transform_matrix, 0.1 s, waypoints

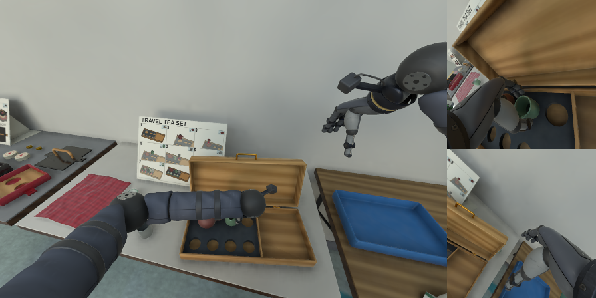R 541 -284 389, 0 0 -100, 100 0 0, 96, tips 15 -12 123, 21 106 124, 4 106 125, -13 107 122, -28 104 102. L 512 -7 64, 0 0 -100, -81 -59 0, 57, tips 15 -11 124, 24 -82 125, 6 -83 125, -10 -41 65, -22 -39 59. Base. Camera 138 4 636, 81 4 -59, 5 -100 0
right matrix: -0.001 1.000 -0.001 0.541 1.000 0.001 0.000 -0.284 0.000 -0.001 -1.000 0.389; gripper: 0.096; thumb: 0.015 -0.012 0.123; index: 0.021 0.106 0.124; middle: 0.004 0.106 0.125; ring: -0.013 0.107 0.122; little: -0.028 0.104 0.102
left matrix: 0.589 -0.808 0.002 0.512 -0.808 -0.589 0.001 -0.007 0.001 -0.002 -1.000 0.064; gripper: 0.057; thumb: 0.015 -0.011 0.124; index: 0.024 -0.082 0.125; middle: 0.006 -0.083 0.125; ring: -0.010 -0.041 0.065; little: -0.022 -0.039 0.059
base: 0.000 0.000 0.000

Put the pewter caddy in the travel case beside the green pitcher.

right matrix: -0.001 1.000 0.000 0.541 1.000 0.001 0.000 -0.283 0.000 0.000 -1.000 0.389
left matrix: 0.589 -0.808 0.001 0.511 -0.808 -0.589 0.002 -0.004 -0.001 -0.002 -1.000 0.096; gripper: 0.058; thumb: 0.014 -0.010 0.124; index: 0.024 -0.083 0.125; middle: 0.006 -0.082 0.125; ring: -0.010 -0.040 0.065; little: -0.021 -0.039 0.059
